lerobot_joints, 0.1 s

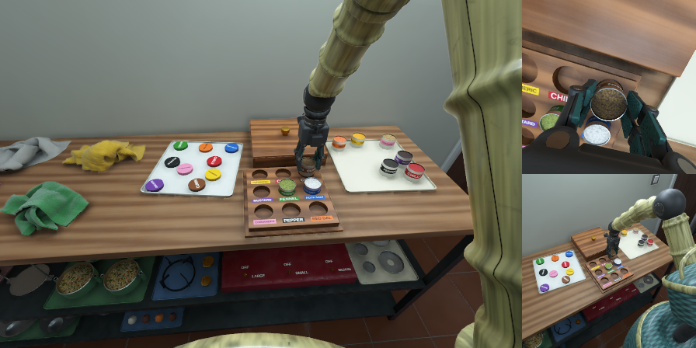R joints 143 -7 2 101 6 -42 -4, 755 -145 896, 0 0 -100, 10 -100 0, 52. Torso joints 526. Base. Head 1 41. Camera 134 2 1382, 75 2 -66, 2 -100 0
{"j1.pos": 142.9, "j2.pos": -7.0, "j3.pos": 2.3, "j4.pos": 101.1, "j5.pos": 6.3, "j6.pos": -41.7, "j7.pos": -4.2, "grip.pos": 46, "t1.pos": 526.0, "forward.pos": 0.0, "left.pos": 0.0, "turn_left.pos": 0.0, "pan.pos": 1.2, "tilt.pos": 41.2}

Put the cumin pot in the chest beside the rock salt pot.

{"j1.pos": 142.4, "j2.pos": -7.0, "j3.pos": 2.3, "j4.pos": 101.2, "j5.pos": 6.3, "j6.pos": -41.2, "j7.pos": -4.2, "grip.pos": 37, "t1.pos": 526.0, "forward.pos": 0.0, "left.pos": 0.0, "turn_left.pos": 0.0, "pan.pos": 1.2, "tilt.pos": 41.2}
